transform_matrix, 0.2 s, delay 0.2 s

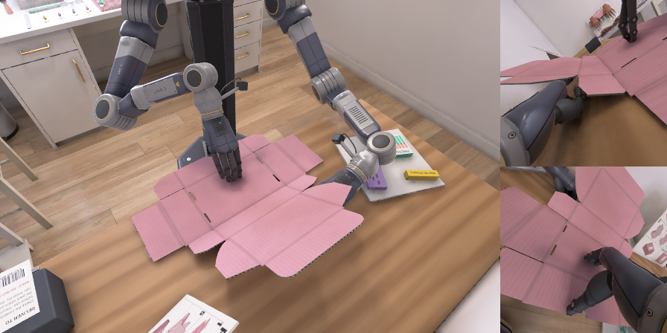R 464 -63 19, -1 0 -100, 98 21 -1, 96, tips 15 -12 123, 21 106 124, 4 107 125, -13 107 122, -28 104 102. L 659 122 -21, 18 -42 -89, -34 82 -46, 0, tips 30 -83 87, 26 -145 95, 6 -40 64, -10 -38 58, -21 -38 55. Base. Camera 988 -156 639, -61 18 -77, 26 96 2
right matrix: -0.212 0.977 -0.011 0.464 0.977 0.212 -0.002 -0.063 0.000 -0.011 -1.000 0.019; gripper: 0.096; thumb: 0.015 -0.012 0.123; index: 0.021 0.106 0.124; middle: 0.004 0.107 0.125; ring: -0.013 0.107 0.122; little: -0.028 0.104 0.102
left matrix: -0.925 -0.337 0.178 0.659 -0.381 0.823 -0.421 0.122 -0.005 -0.457 -0.890 -0.021; gripper: 0.000; thumb: 0.030 -0.083 0.087; index: 0.026 -0.145 0.095; middle: 0.006 -0.040 0.064; ring: -0.010 -0.038 0.058; little: -0.021 -0.038 0.055
base: 0.000 0.000 0.000

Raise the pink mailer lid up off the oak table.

right matrix: -0.213 0.976 -0.048 0.462 0.977 0.213 -0.007 -0.063 0.004 -0.049 -0.999 0.010; middle: 0.005 0.103 0.127
left matrix: -0.925 -0.338 0.176 0.660 -0.381 0.824 -0.418 0.122 -0.003 -0.454 -0.891 -0.020; thumb: 0.030 -0.083 0.088; index: 0.029 -0.149 0.089; little: -0.020 -0.038 0.054
